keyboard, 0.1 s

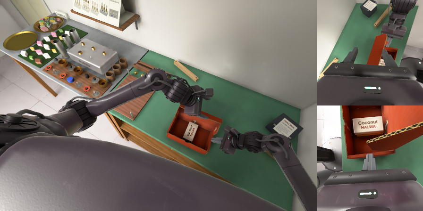R 292 742 229, -42 86 30, 48 -7 87, 0. L 205 539 309, 70 71 9, -19 30 -93, 74. Base. Camera 826, 0 86 51, 100 0 0

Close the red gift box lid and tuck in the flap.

L> f10 s2 j1 x1
